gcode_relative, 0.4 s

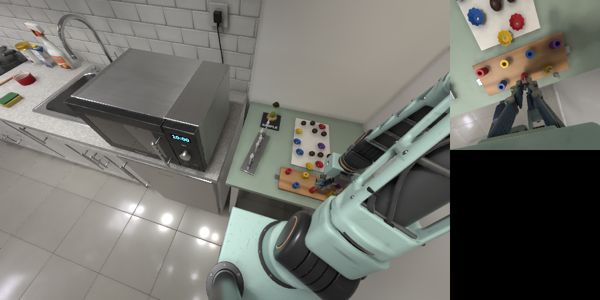R 315 -154 99, 0 -2 -100, -9 -100 2, 12. Camera -14 155 722, 51 15 -85, 29 -96 0

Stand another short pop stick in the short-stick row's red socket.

G91 G1 X0.0 Y-0.1 Z-4.1 A0.0 B0.0 C0.0 S24.8
